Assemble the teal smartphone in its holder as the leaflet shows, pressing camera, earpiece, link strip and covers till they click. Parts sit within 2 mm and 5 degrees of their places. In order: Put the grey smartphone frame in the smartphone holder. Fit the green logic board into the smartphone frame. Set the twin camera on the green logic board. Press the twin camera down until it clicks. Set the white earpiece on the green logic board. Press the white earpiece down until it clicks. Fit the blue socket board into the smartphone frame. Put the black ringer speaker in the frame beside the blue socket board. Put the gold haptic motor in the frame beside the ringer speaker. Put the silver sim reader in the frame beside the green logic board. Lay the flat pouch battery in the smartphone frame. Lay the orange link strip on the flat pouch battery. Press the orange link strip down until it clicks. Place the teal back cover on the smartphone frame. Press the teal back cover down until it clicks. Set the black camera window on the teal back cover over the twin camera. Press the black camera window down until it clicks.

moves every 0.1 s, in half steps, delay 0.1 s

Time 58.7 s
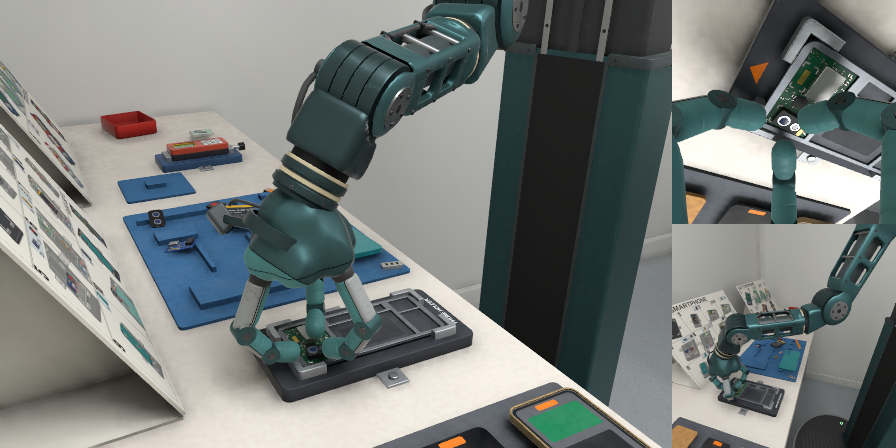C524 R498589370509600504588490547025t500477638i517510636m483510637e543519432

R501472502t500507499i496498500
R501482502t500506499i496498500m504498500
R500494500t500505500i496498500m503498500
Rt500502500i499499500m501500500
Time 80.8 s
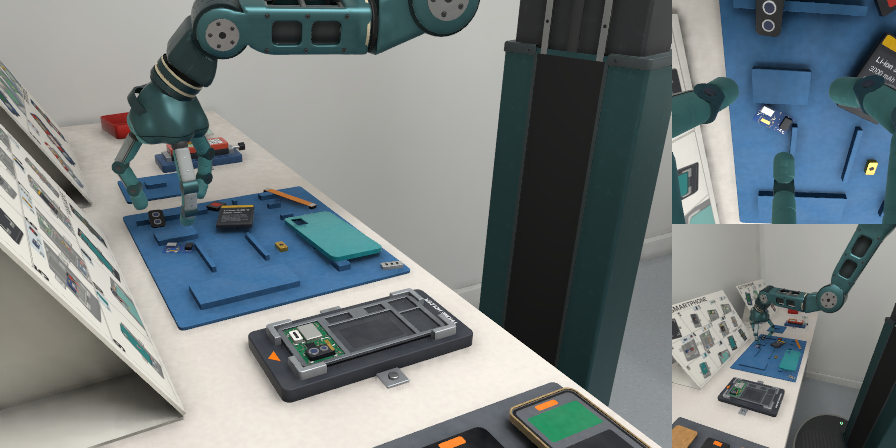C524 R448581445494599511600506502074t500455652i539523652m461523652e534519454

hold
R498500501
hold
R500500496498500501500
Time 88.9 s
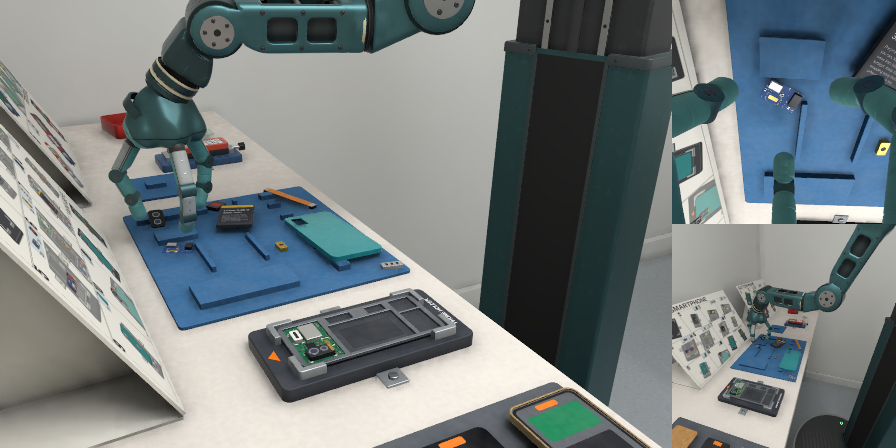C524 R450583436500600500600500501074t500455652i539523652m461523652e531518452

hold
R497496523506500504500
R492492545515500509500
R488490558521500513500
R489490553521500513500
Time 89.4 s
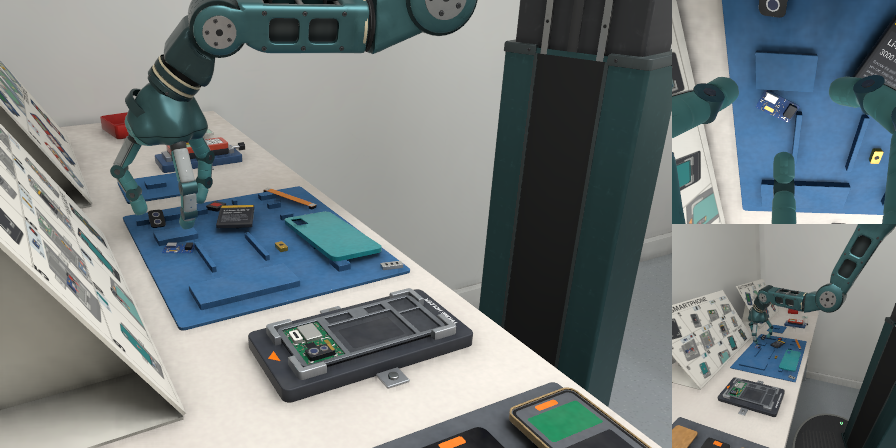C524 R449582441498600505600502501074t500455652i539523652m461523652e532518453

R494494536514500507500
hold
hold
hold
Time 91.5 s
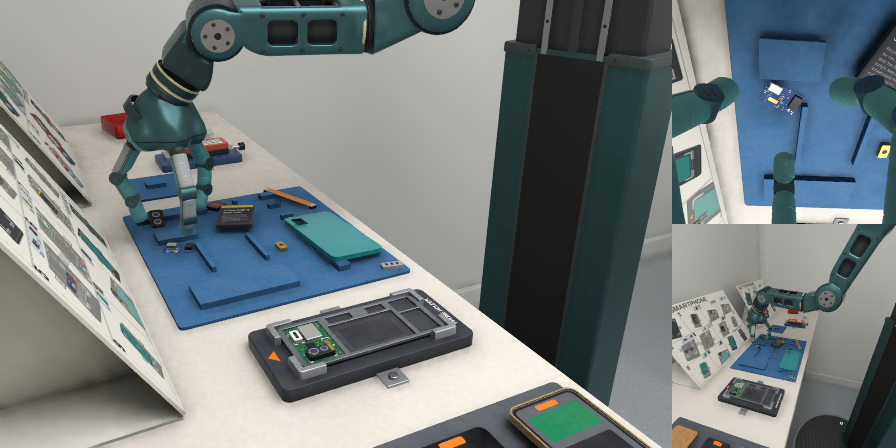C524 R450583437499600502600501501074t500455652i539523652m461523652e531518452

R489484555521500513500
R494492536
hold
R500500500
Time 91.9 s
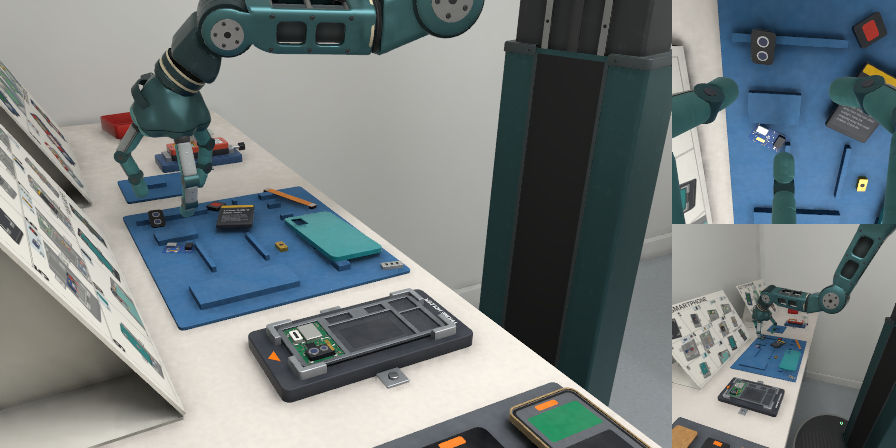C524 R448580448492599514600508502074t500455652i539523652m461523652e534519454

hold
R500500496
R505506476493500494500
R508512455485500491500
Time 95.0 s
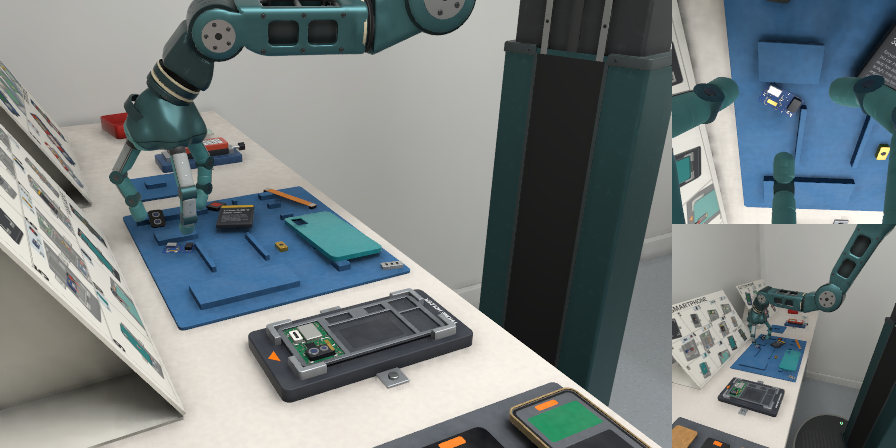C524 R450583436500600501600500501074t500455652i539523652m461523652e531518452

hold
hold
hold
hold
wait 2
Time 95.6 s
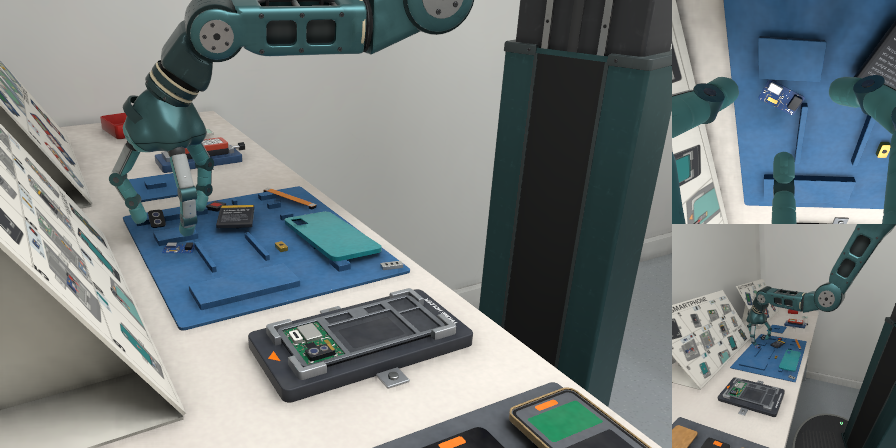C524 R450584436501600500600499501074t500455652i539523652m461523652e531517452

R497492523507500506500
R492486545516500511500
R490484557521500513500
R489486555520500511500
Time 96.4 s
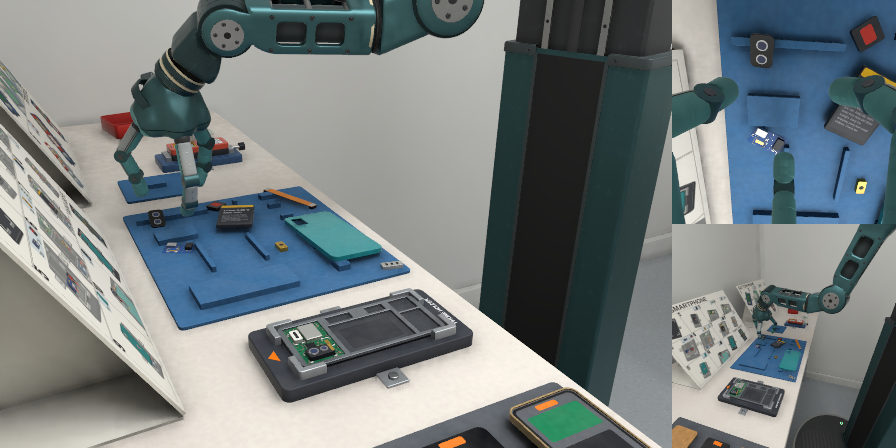C524 R447580448492599515600508502074t500455652i539523652m461523652e534519454

R500500496497500499500
R505506476491500495500
R507512457485500491500
R511516445480500489500
R509514446479502487500
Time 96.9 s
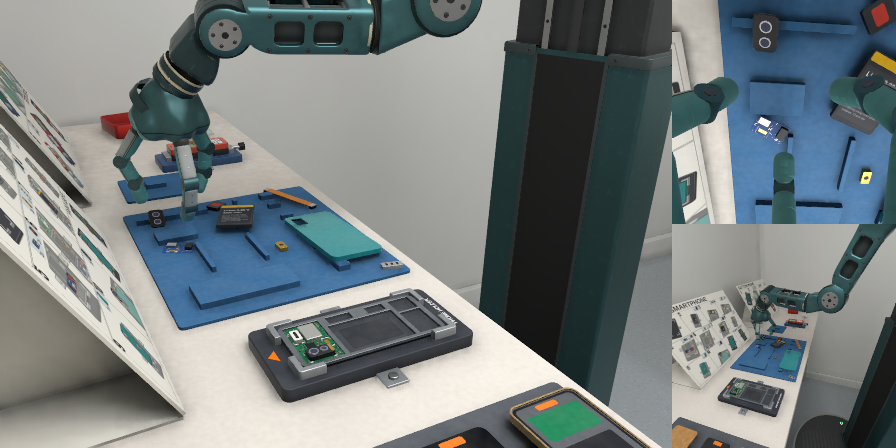C524 R449582442496600508600504502074t500455652i539523652m461523652e532518453

R506508464
R502502486494500496500
hold
hold
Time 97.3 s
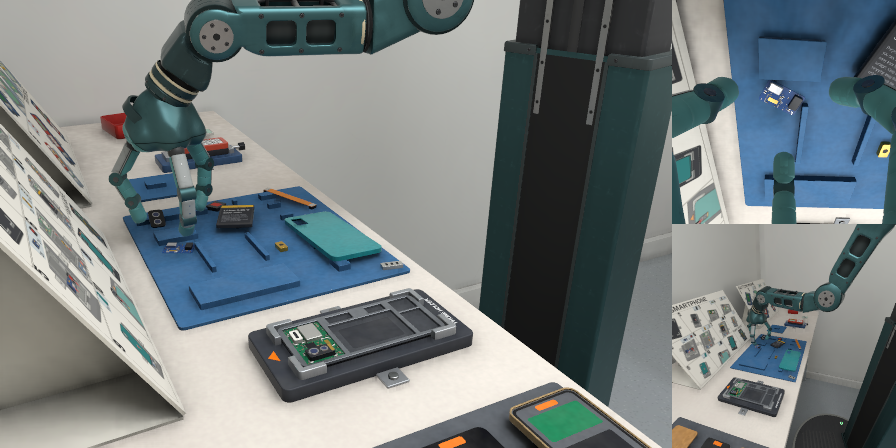C524 R450584436501600500600499501074t500455652i539523652m461523652e531517452

hold
hold
hold
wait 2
R497494523509500505500
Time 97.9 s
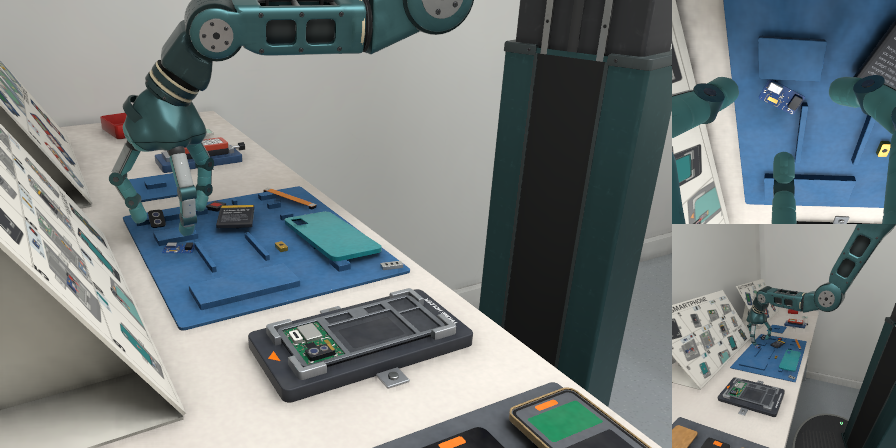C524 R450584436501600500600499501074t500455652i539523652m461523652e531517452

R492488545517500510500
R490484557521500513500
R489486555521500513500
R494492536
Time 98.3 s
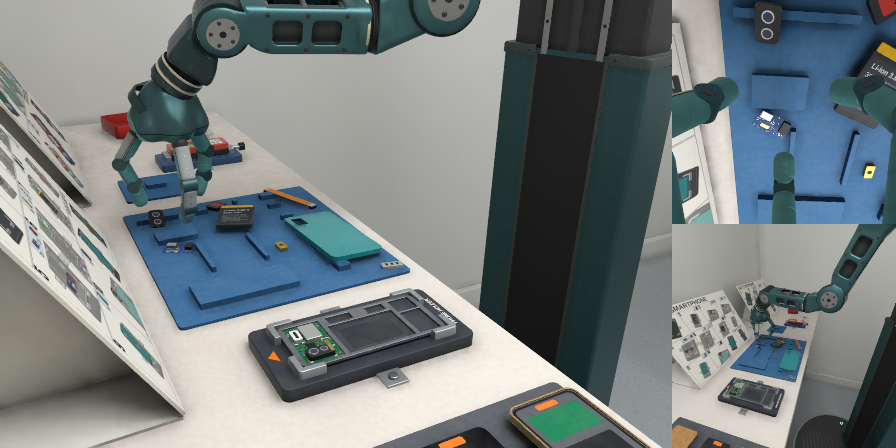C524 R448581445494599511600506501074t500455652i539523652m461523652e533518453

R498496514506500504500
hold
hold
R505506476491500495500
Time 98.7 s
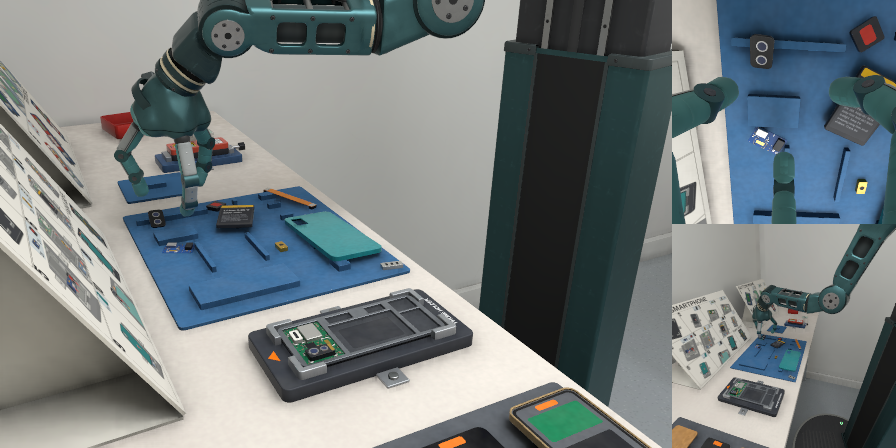C524 R447580449491598515600508502074t500455652i539523652m461523652e534519454

R508512455483500490500
R509516441479500487500
R509516446479500487500
R506510464
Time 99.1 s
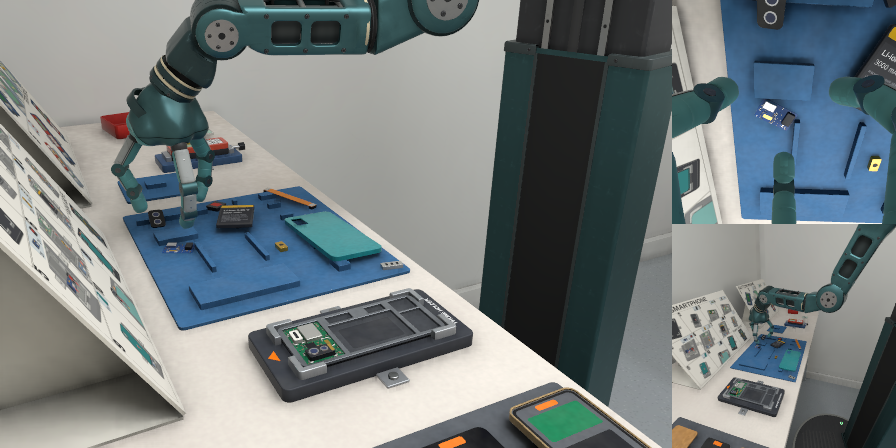C524 R449583439498600504600502501074t500455652i539523652m461523652e532518453

R504502485494500496500
hold
R501498502
hold
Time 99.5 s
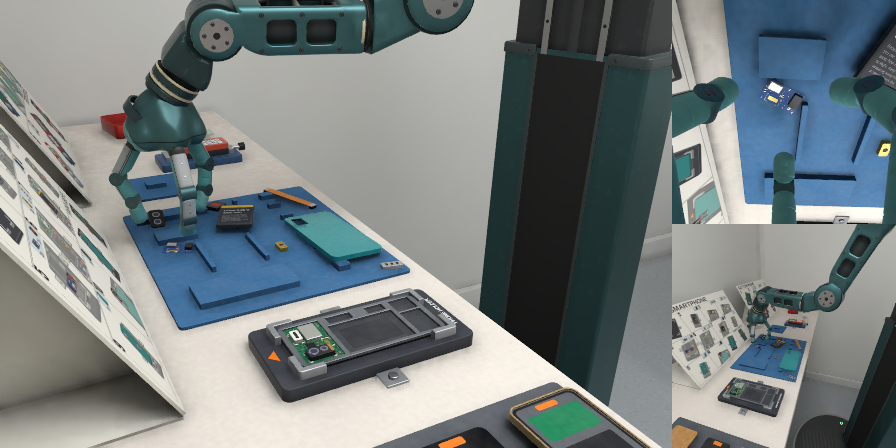C524 R450583436501600500600499501074t500455652i539523652m461523652e531517452

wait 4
R500500500
hold
hold
R495494522509500505500
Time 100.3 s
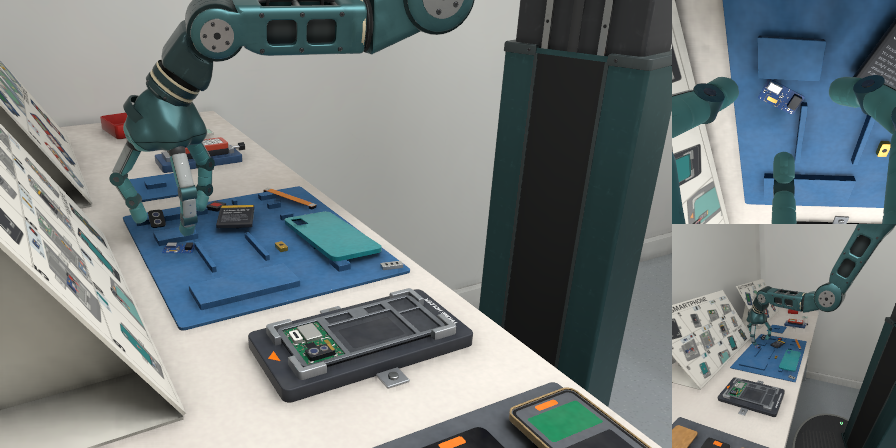C524 R450584436501600500600499501074t500455652i539523652m461523652e531517452

R492488545517500510500
R491484559521500513500
R492486556521500513500
R494490536
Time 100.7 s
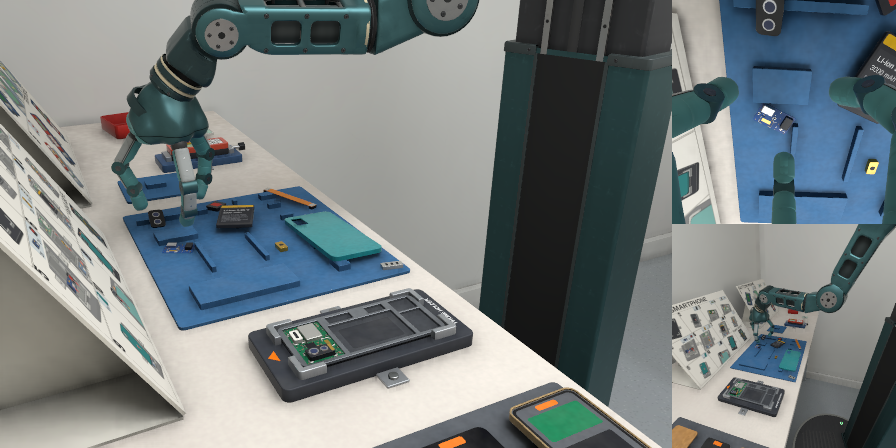C524 R448581445494599511600506501074t500455652i539523652m461523652e534519454

hold
R498500501
hold
R500502496
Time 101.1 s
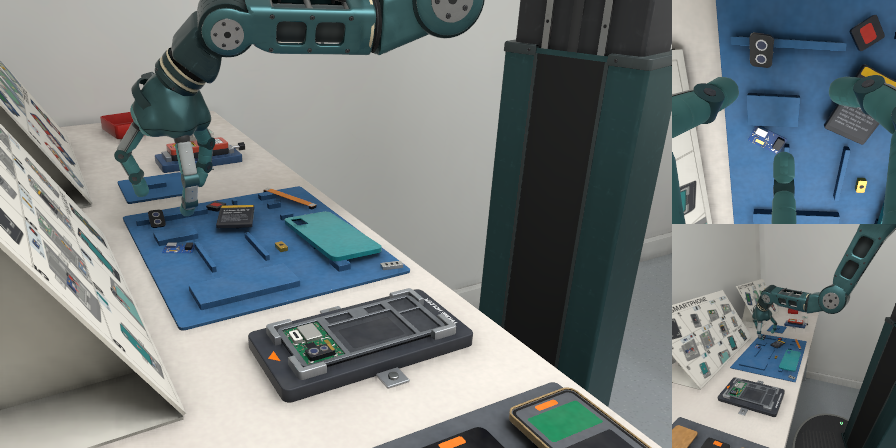C524 R447580448492599514600508502074t500455652i539523652m461523652e534519454

R505506478494500496500
R509512457485500491500
R510514443479500487500
R509514446479500487500
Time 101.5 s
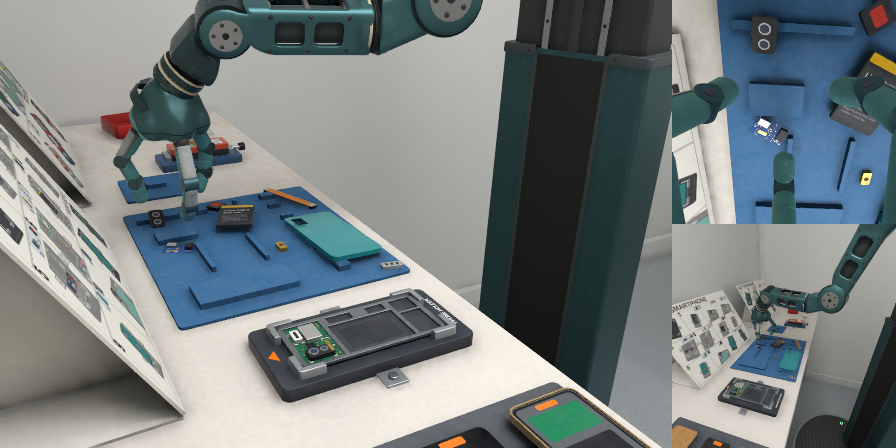C524 R448582444495599510600505501074t500455652i539523652m461523652e533518453

R506508464486500493500
R502504486
hold
hold
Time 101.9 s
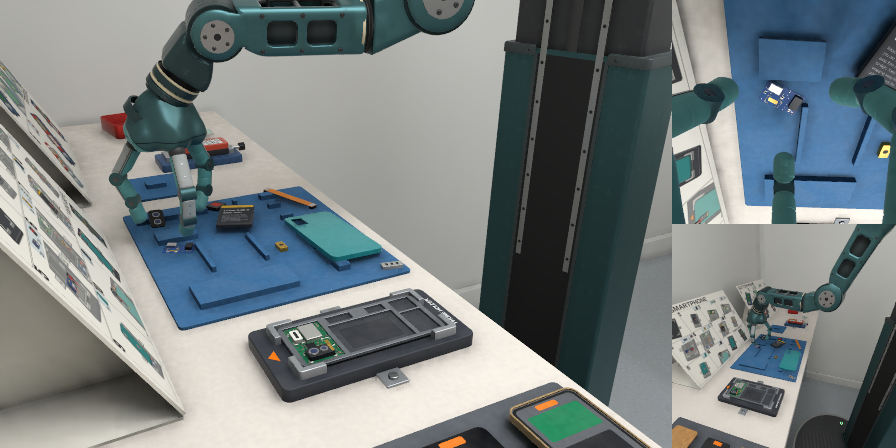C524 R450584436500600500600500501074t500455652i539523652m461523652e531517452

hold
hold
hold
hold
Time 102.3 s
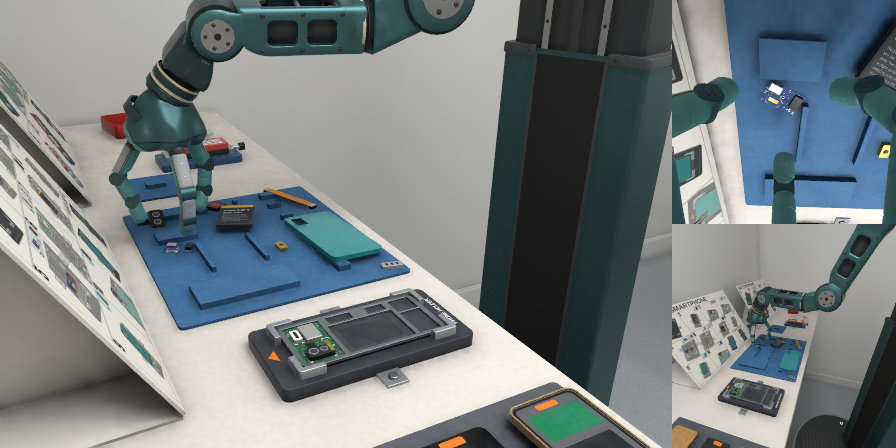C524 R450584436500600500600500501074t500455652i539523652m461523652e531517452

hold
R497494523509500505500
R492488545517500510500
R491484559521500513500
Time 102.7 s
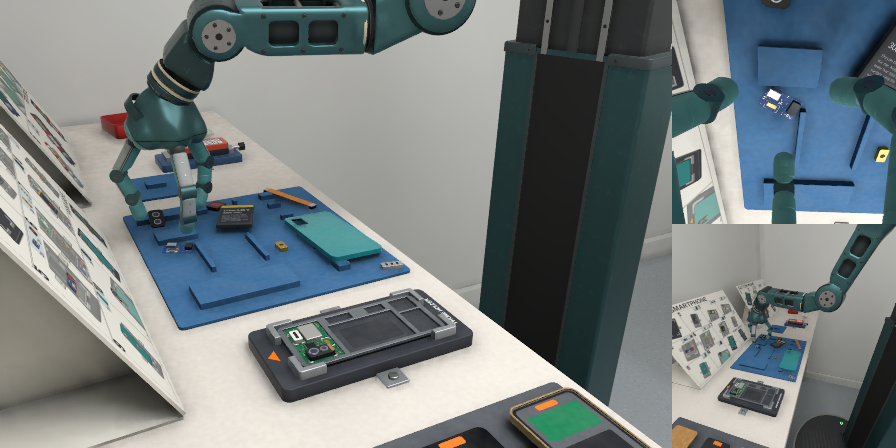C524 R449583439498600504600502501074t500455652i539523652m461523652e531518452

R491484554520500511500
R494490536514500507500
hold
hold
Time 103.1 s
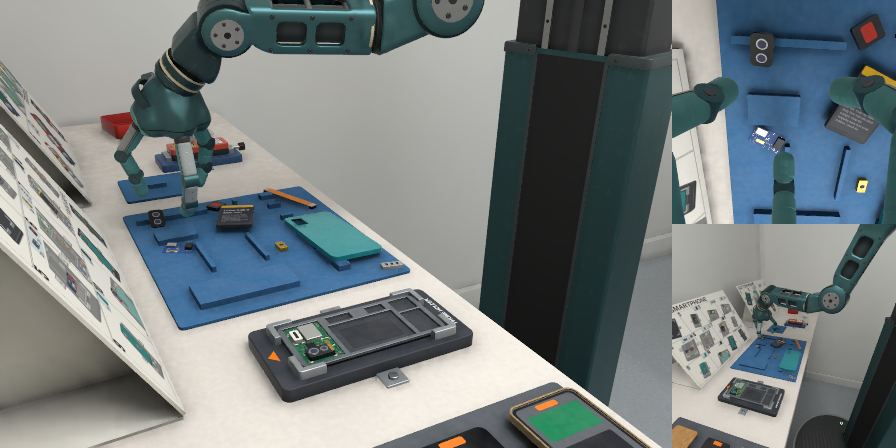C524 R447580448492599515600508502074t500455652i539523652m461523652e534519454

hold
R500500500
hold
R501504488495500498500
R507510466486500493500
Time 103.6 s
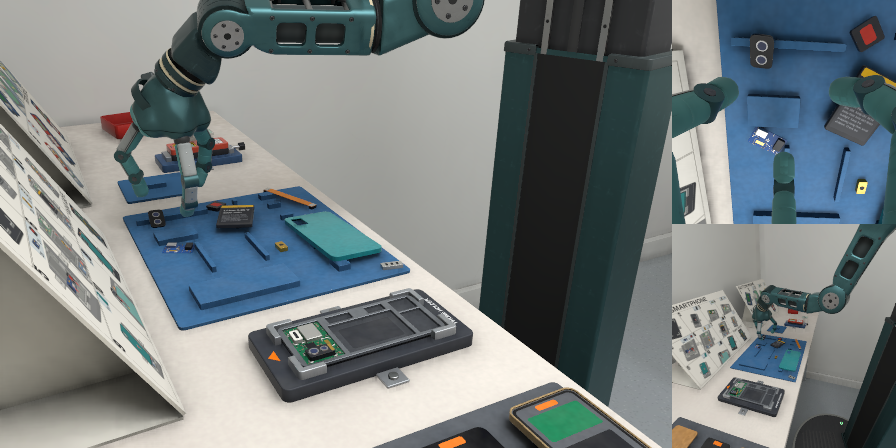C524 R447580448492599515600508502074t500455652i539523652m461523652e534519454

R509514448482500488500
R511514440479500487500
R508512455483500490500
R505506478
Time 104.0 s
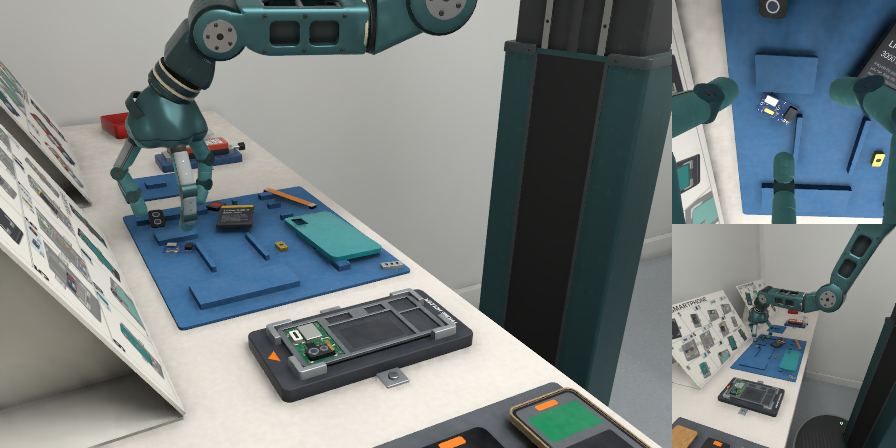C524 R450583437500600501600500501074t500455652i539523652m461523652e531518452

R502502495
hold
hold
hold
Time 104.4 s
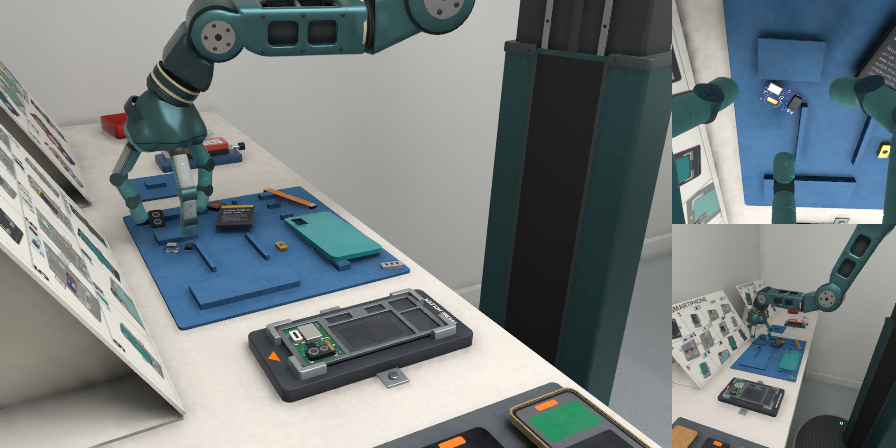C524 R450584436500600500600500501074t500455652i539523652m461523652e531518452

hold
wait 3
R497492523509500505500
R492486545517500508500
R490484557520500511500
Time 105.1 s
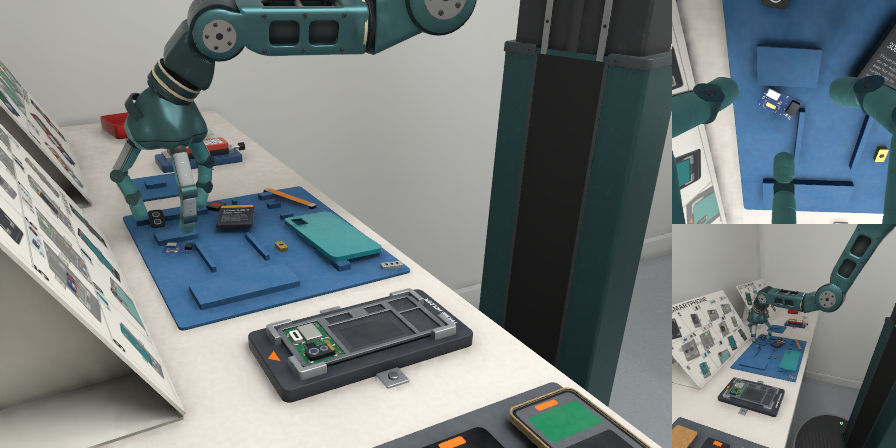C524 R449582441497600505600503501074t500455652i539523652m461523652e532518453

R489486555521500513500
R494492536
R498496514
hold
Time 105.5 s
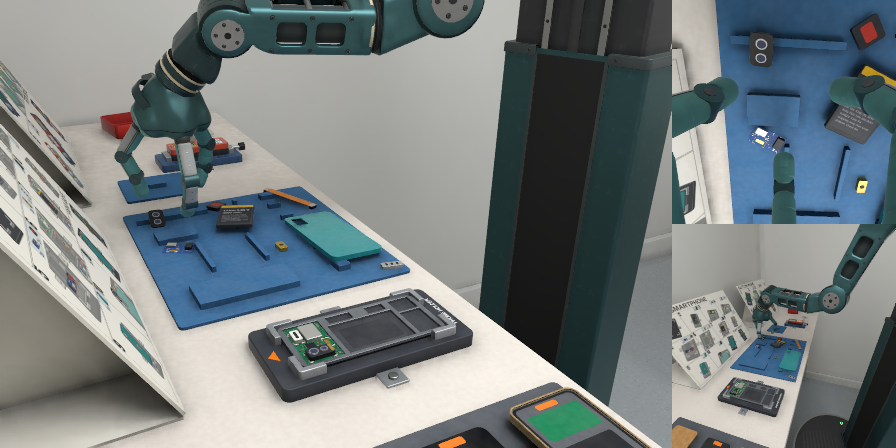C524 R448580449492599514600508502074t500455652i539523652m461523652e534519454

hold
R499514498
R500526500
R500538500
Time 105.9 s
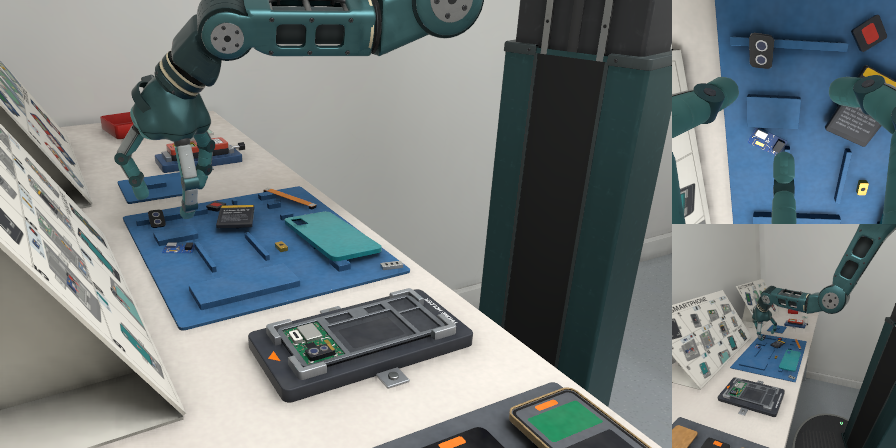C524 R447582448492599515600508502074t500455652i539523652m461523652e534519454

R500542500
R500536500
R500524500501500502500
R500510500
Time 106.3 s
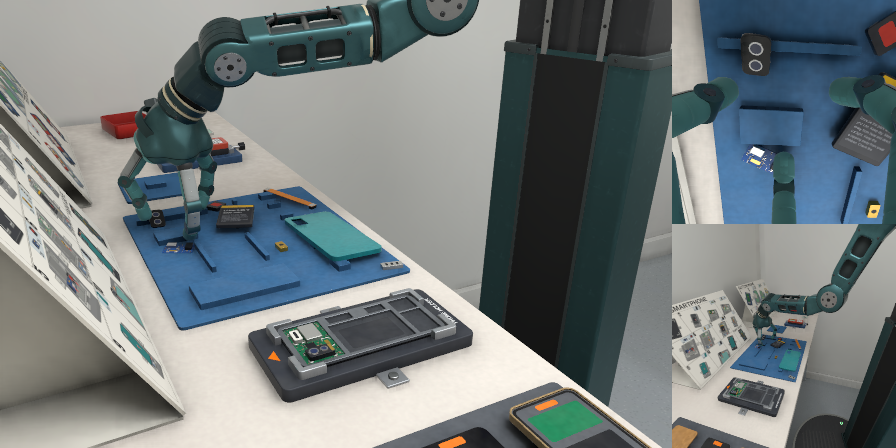C524 R447590449492599515600508502074t500455652i539523652m461523652e533518454

R499504498
R498500495
R493500490
R492500486
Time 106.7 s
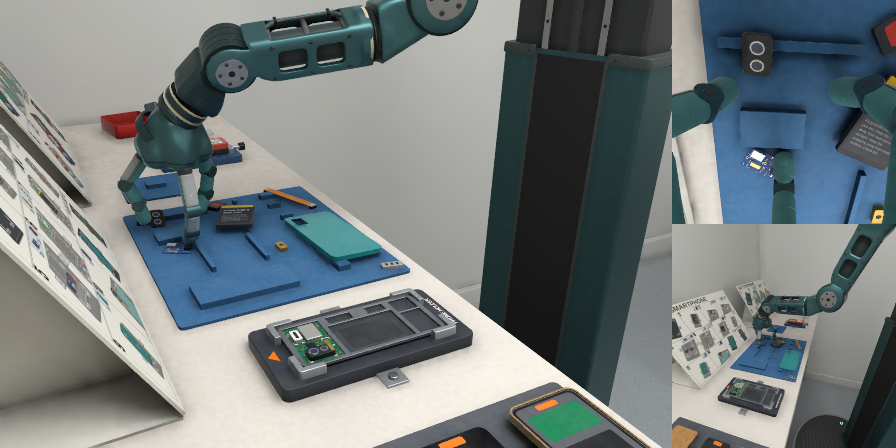C524 R447591448491598515600508502074t500455652i539523652m461523652e532518453

R491500484
R493500485
R494500487
R496500491
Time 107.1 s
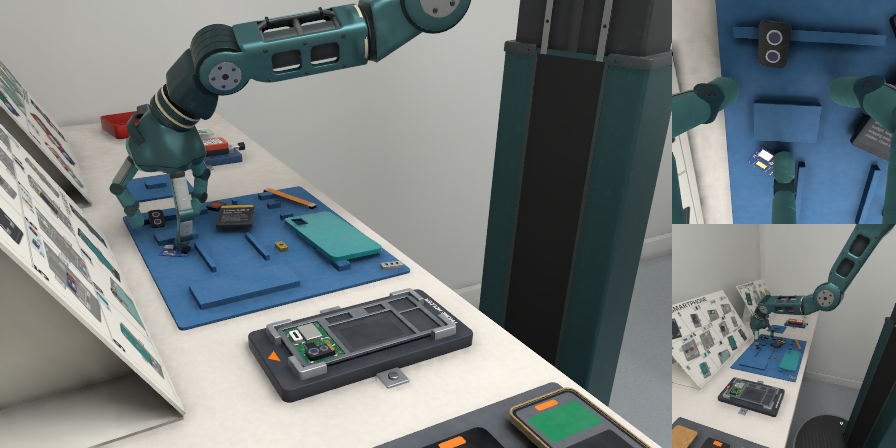C524 R445591445491598515600508502074t500455652i539523652m461523652e530517452

R498498496
R499488498499500498500
R499476494497500497500t500503498i498499498m502499498
R499476468486500493500t500508491i493496490m507496490
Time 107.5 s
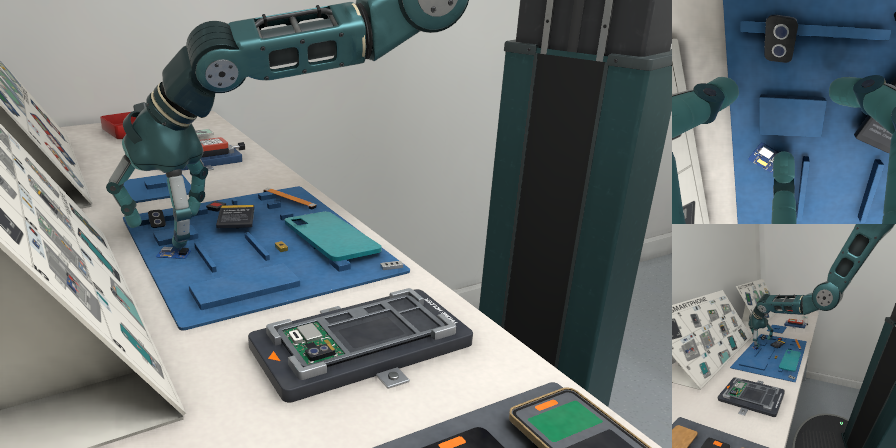C524 R445589444492599515600508502074t500455652i539523652m461523652e529517452

R500484445479500487500t500511487i489494484m511494484
R499494444479500487500t500511487i490494487m510494487
R499500459485500491500t500510492i491495493m509495493
R501502478i491495498m509495498
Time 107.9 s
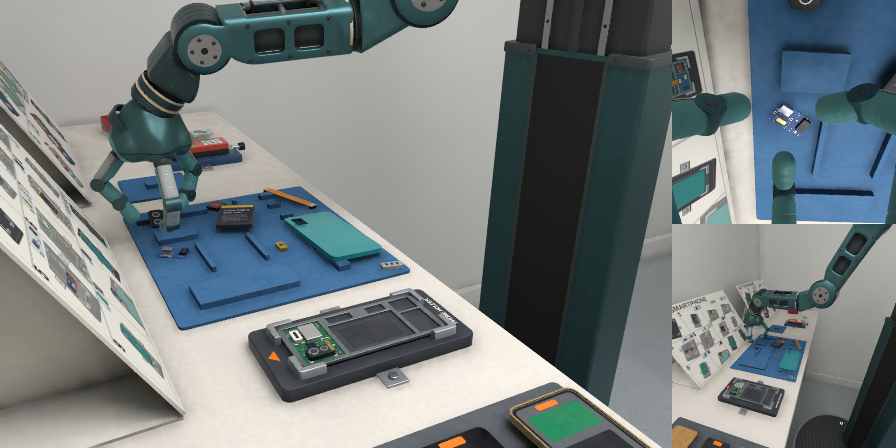C524 R445587433500600501600500501045t500469638i526515637m473515637e525515450

R499498492497500499500i490494499m510494499
Rt500503500i490494500m510494500
R501500502t500505500i495497500m505497500
Rt500507500i496498500m504497500
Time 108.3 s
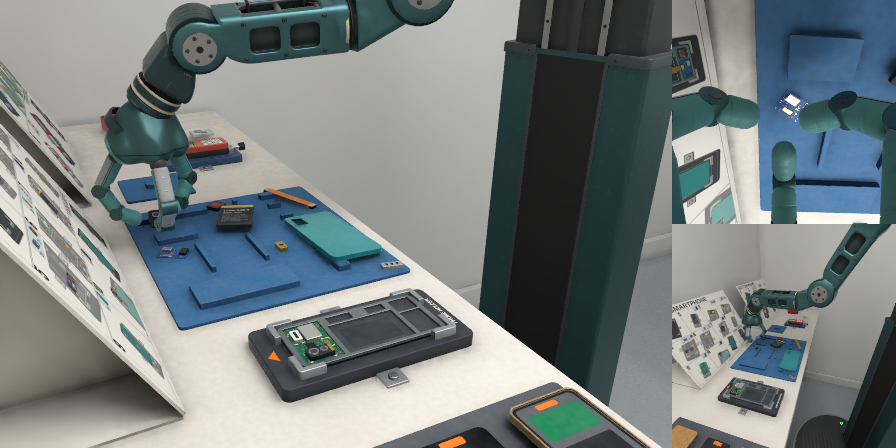C524 R445586432500600500600500501025t500474637i516509637m484509637e525515450

Rt500510500
Rt500504497i492495495m508495495
Rt500501500i499499500m501499500
Rt500501499i499499499m501499499
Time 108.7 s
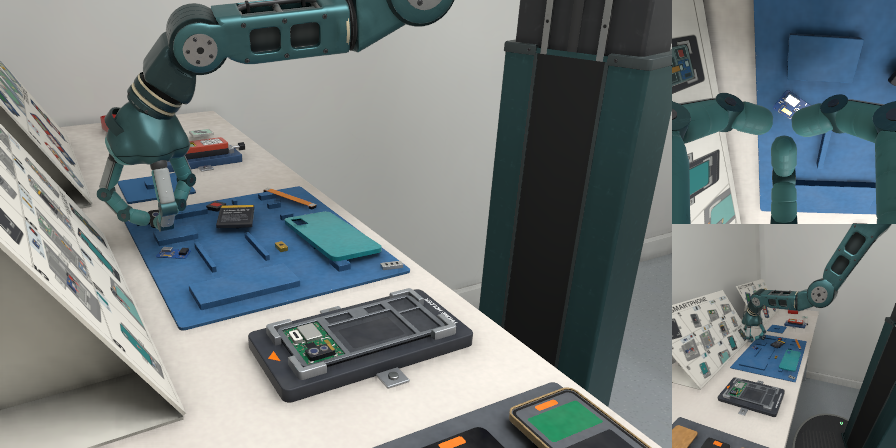C524 R445586432500600500600500501013t500482636i512507635m489507635e525515450

Rt500508496i493496495m507496495
Rt500501500i502501501m498501501
Rt500501501
Rt500498503
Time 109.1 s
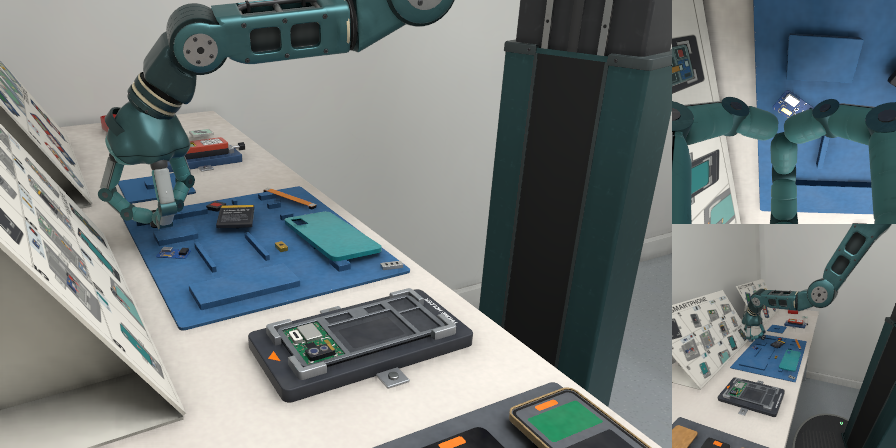C524 R445586432500600500600500501011t500484635i511506635m489506635e525515450

hold
hold
R503512501500506500500
R505526502500512500500
R508538503500514500500
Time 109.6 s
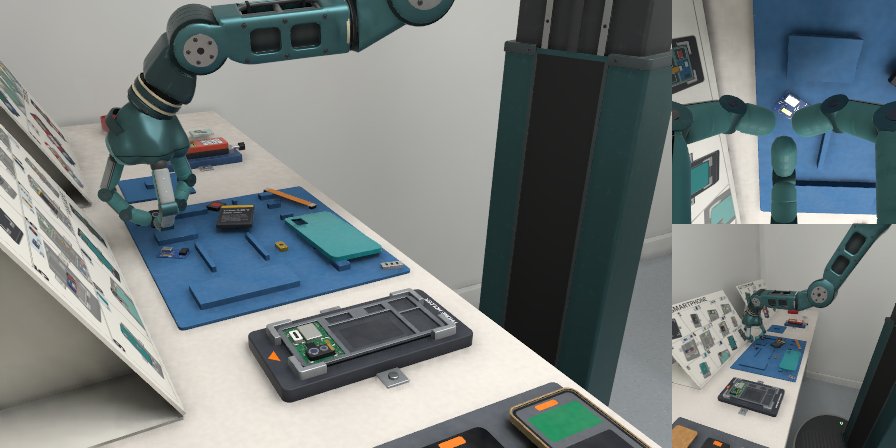C524 R446588432500600500600500498015t500484637i513508636m487508636e525515449

R507544501500514500500
R507536501500510500500
R503524501
R500510500
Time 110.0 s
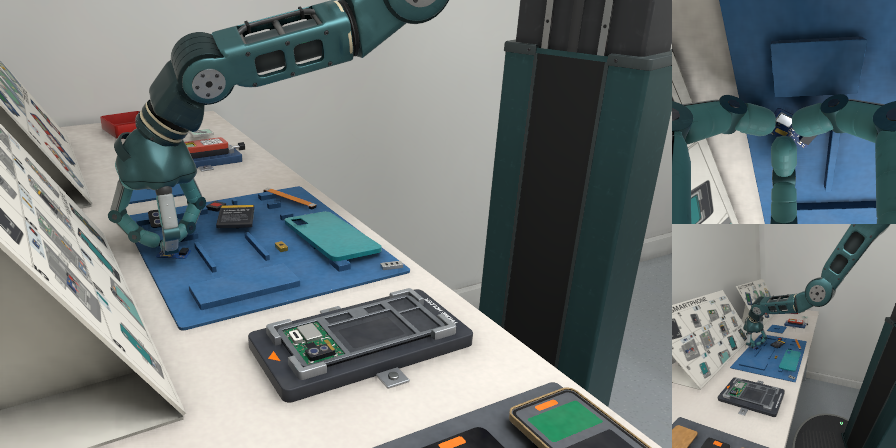C524 R447595433501600500600499490015t500484637i513508636m487508636e523514449

hold
hold
Rt500503500i498499501m502499501
Rt500505500i496498501m504498501
Rt500505500m504498500
